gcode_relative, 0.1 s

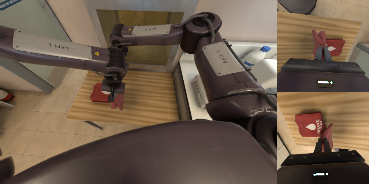R 549 12 254, 2 23 -97, -32 -92 -23, 7. L 424 54 256, 13 21 -97, 32 92 24, 7. Base. Camera 123 -18 740, 50 -13 -86, -26 -97 0

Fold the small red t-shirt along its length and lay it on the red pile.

T1 G91 G1 X1.1 Y2.0 Z6.7 A0.4 B0.0 C0.0 S5.9
T2 G91 G1 X0.7 Y2.4 Z6.7 A0.4 B-0.1 C0.0 S4.9
